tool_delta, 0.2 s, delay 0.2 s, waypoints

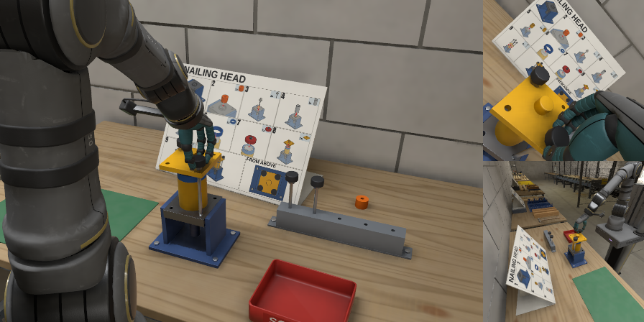R -78 383 719, 0 100 -1, 46 1 89, 20, tips 14 23 104, 20 56 105, 5 56 106. Base. Camera 605, 0 47 88, 100 0 0

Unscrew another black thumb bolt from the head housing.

R500501499500500440485t500515496i499492498m500491497 B500500500
